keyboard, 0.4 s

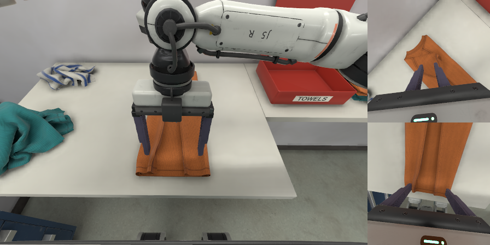R -23 335 186, -3 98 -18, 100 3 0, 115. L -33 293 455, 10 96 25, 81 7 -58, 36. Base. Head 0 52. Camera 1173, 0 78 62, 100 0 0

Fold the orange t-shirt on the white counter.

R> a8 f15 w3 k2 l2 L> a26 r2 k3 e15 j2
